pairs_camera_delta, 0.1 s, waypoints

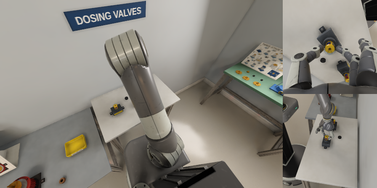R -13 24 895, 0 62 78, -11 78 -62, 37, tips 0 -32 175, 30 96 176, 0 29 178, -30 94 177. Camera 815, 0 -62 -79

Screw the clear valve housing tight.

position x=+1 y=+0 z=+0 rotation rx=+0.5 ry=-20.0 rz=-25.6 grip=+8 thumb thumb_x=+0 thumb_y=-4 thumb_z=+0 index index_x=+0 index_y=+0 index_z=+0 middle middle_x=+0 middle_y=+4 middle_z=+0 ring ring_x=+0 ring_y=+0 ring_z=+0
